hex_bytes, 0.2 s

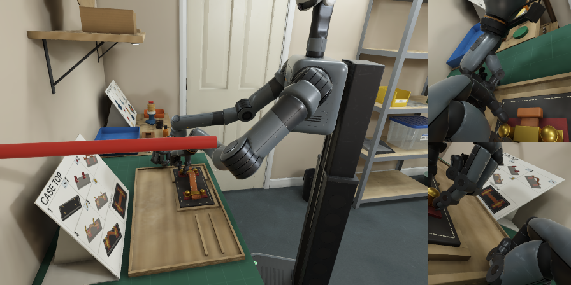R -229 610 1120, -21 91 -37, -45 -42 -79, 0, tips 35 62 81, 22 20 98, 6 44 75, -13 40 67. L -121 574 1050, -4 100 3, 76 5 -65, 9, tips 17 -28 123, 25 -64 125, 6 -43 75, -13 -40 67. Base. Camera 1440, 2 38 92, 100 -5 0

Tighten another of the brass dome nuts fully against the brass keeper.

800800800800800800FC38008008008007F0804800800800800800800800800800800800800E6D800800800800800800800800800800800800800800800
